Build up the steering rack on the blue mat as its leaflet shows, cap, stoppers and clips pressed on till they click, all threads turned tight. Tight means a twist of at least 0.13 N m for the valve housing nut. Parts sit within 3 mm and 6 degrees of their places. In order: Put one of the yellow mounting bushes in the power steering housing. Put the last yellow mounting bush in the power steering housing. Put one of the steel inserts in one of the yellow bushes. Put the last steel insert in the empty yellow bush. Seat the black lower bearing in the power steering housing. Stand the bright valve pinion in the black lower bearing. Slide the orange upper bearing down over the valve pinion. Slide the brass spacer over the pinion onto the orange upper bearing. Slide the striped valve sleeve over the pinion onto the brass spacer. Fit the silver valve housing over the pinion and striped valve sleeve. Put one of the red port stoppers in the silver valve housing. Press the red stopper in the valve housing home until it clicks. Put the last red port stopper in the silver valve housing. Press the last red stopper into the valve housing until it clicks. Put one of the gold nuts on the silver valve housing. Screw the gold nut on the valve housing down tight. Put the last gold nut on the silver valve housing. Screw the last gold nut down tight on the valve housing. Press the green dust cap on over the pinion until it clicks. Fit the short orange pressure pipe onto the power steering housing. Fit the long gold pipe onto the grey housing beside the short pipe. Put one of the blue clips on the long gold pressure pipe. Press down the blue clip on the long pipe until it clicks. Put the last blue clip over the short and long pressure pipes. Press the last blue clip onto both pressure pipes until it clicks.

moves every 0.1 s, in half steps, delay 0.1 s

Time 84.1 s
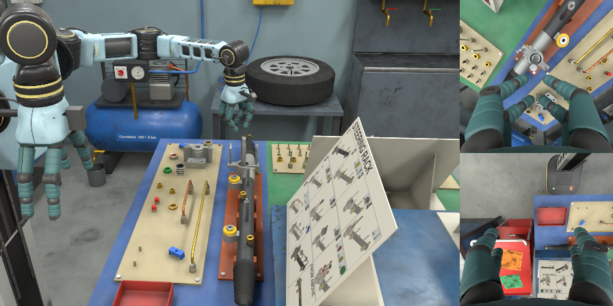C528 R438586385500600500505500600111t519434631i519566631m481566631r481434631e367544362 L504637554504600502420504440027t519521631i519477631m481486629r481515629e434586587

L392508577499510504500t500505500m500489501r500510501
L386530581499510504500r500506501
L386546578499510504500i500499500
L387554576499508504500
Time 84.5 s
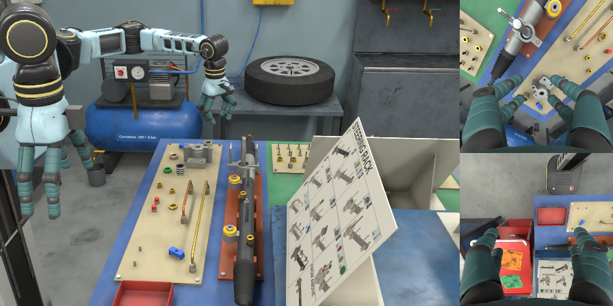C528 R438586386500600500505500600111t519434631i519566631m481566631r481434631e367544362 L491637564503600501417504444041t519529631i519472631m481473631r481527631e420584598

L390564573499508504500
L391570572497508503500
L394576571497508503500
L398580569499508502500
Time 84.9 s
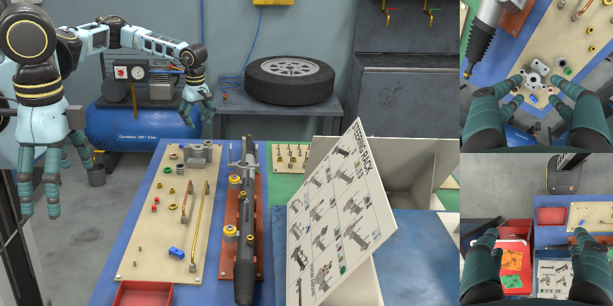C528 R438586386500600500505500600111t519434631i519566631m481566631r481434631e367544362 L472648577502600500414502448042t519529631i519471631m481472631r481529631e403581605

L403584566500508503500
L406590563500508503500
L414598556500508503500
L423602551499506502500e472498503
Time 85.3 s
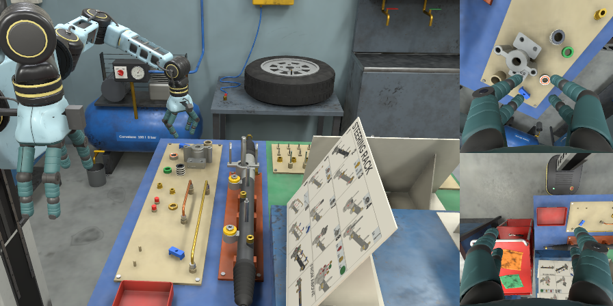C528 R438586386500600500505500600111t519434631i519566631m481566631r481434631e367544362 L457662588501600500412501452042t519529631i519471631m481472631r481529631e390576607

L442594538
L462578526500504500500
L479550514
L488526506
